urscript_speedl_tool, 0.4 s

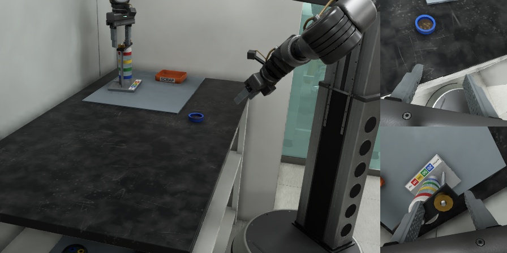R -258 363 1661, 0 100 0, -60 0 -80, 62. L 201 453 1316, -46 76 45, 70 0 72, 62. Base. Camera 1348, 2 39 92, 100 -4 0

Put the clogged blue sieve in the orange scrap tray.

speedl(in_tool([0.131, 0.014, -0.001, 0.10, 0.02, -0.50]), a=5) # right
rq_move(112) # right
speedl(in_tool([0.000, 0.000, 0.000, 0.00, 0.00, 0.00]), a=5) # left
rq_move(111) # left
set_base([0.000, 0.000, 0.000])
